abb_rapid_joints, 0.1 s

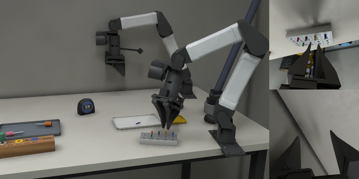R joints 0 25 74 81 89 1, 398 -296 120, -1 1 -100, 1 100 1, 75. L joints 20 -20 137 51 118 65, 271 273 54, 33 38 -86, -75 66 0, 16. Camera 469 1319 493, -8 -96 -28, -100 8 1
T_ROB_R: MoveAbsJ [0.1,25.3,74.0,81.3,89.2,0.8], vmax, fine, tool0;
T_ROB_R: g_MoveTo 75.0;
T_ROB_L: MoveAbsJ [19.5,-20.2,137.0,50.8,118.2,65.0], vmax, fine, tool0;
T_ROB_L: g_MoveTo 16.2;

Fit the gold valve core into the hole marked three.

T_ROB_L: MoveAbsJ [19.8,-20.4,137.8,50.2,118.4,65.2], vmax, fine, tool0;
